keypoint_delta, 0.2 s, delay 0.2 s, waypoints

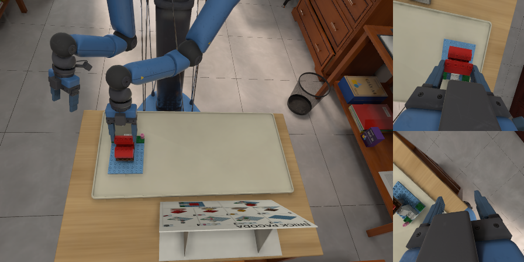R -388 810 592, -18 93 -31, -85 1 52, 74. L -159 815 466, 2 92 -39, -100 0 -6, 63. Base. Camera 949, 10 84 53, 99 -12 0

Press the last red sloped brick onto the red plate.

R500500500502499501501500499 L498521501510501501490501500 B500500500
